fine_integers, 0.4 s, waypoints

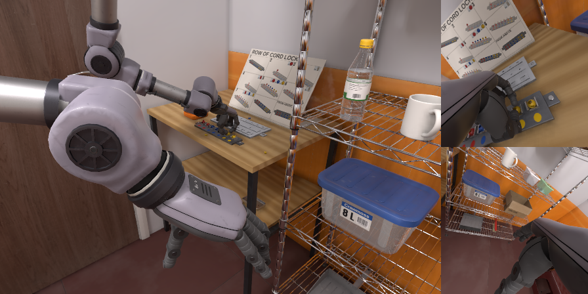R 167 -271 969, 0 0 -100, 100 0 0, 96, tips 15 -12 123, 26 105 124, 5 106 125, -16 106 122, -40 102 103. L 330 438 818, 2 1 -100, -78 -62 -2, 0, tips 15 -35 108, 22 -55 109, 5 -44 67, -12 -41 59, -27 -39 54. Base. Camera 131 -546 1273, 15 88 -45, 98 -17 -1
16673,-27055,96920,-22219,-22204,7,9600,1503,-1206,12306,2592,10545,12443,500,10635,12532,-1610,10620,12173,-3973,10203,10318,32980,43801,81833,-28155,13530,-197,5,1478,-3453,10815,2162,-5532,10929,500,-4384,6688,-1156,-4120,5898,-2740,-3883,5408,0,0,0

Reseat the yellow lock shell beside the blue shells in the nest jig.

16673,-27057,96892,-22200,-22189,-103,9600,1499,-1201,12307,2592,10539,12445,500,10631,12533,-1610,10615,12175,-3972,10200,10320,32974,43810,81577,-28099,13468,-229,0,1578,-3753,10715,2171,-5325,10821,500,-4385,6679,-1143,-4123,5889,-2720,-3893,5407,9,-4,4
